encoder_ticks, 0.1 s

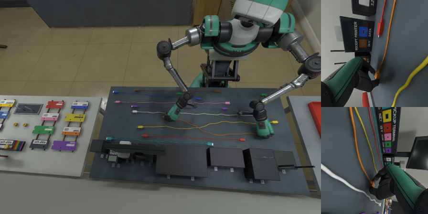R joints 100 69 -104 104 28 -78 44, 563 -461 14, -10 -69 -72, 99 -15 0, 4, tips 15 33 124, 16 60 125, 6 44 71, -10 40 62, -21 39 56. L joints 105 24 -111 85 37 -82 51, 655 162 13, 12 68 -72, -99 16 -1, 2, tips 14 -36 124, 15 -61 126, 7 -45 63, -11 -42 56, -22 -42 51. Torso joints 166. Base. Camera 906 -398 939, -41 -11 -91, -7 99 -8
3184,2829,861,3227,2366,1158,2549,4,15,33,124,16,60,125,6,44,71,-10,40,62,-21,39,56,3238,2316,790,3017,2473,1117,2628,2,14,-36,124,15,-61,126,7,-45,63,-11,-42,56,-22,-42,51,166,0,0,2048

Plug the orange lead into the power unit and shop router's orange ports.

3184,2828,861,3226,2366,1159,2549,0,16,39,122,17,52,123,6,44,67,-10,40,59,-21,39,53,3237,2316,789,3015,2474,1119,2626,0,16,-52,118,18,-43,119,7,-44,63,-11,-43,56,-21,-41,52,166,0,0,2048
